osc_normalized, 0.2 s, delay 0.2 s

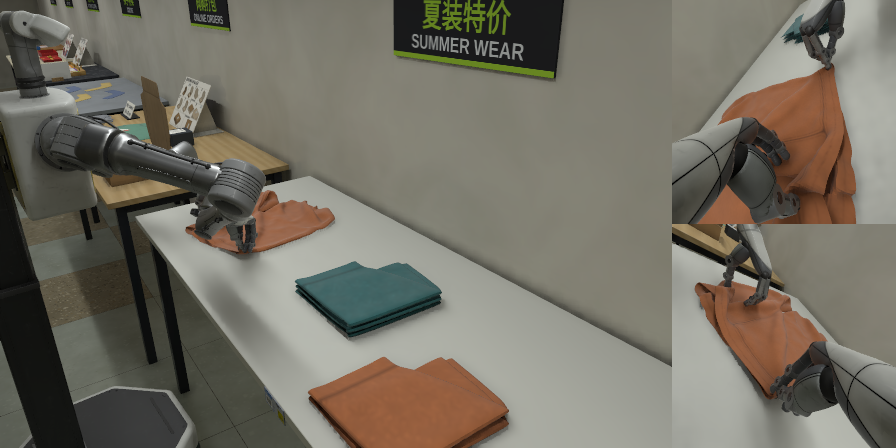R 489 -150 839, 4 3 -100, 82 57 5, 0, tips 21 60 129, 31 62 138, 5 46 130, -11 49 129. L 517 126 843, -10 9 -99, -70 70 13, 49, tips 13 -18 134, 25 -83 135, 7 -83 135, -12 -82 131. Base. Camera -158 -1598 1587, 52 75 -40, 81 -58 -4

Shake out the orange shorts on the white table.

[0.000, 0.000, 0.000, 0.000, 0.000, 0.000, 1.00, 0.000, 0.000, 0.000, 0.000, 0.000, 0.000, 0.000, 0.000, 0.000, 0.000, 0.000, 0.000, -0.005, 0.003, 0.039, 0.000, 0.000, 0.000, 0.07, 0.000, 0.000, 0.000, 0.000, 0.000, 0.000, 0.000, 0.000, 0.000, 0.000, 0.000, 0.000, 0.000, 0.000, 0.000]
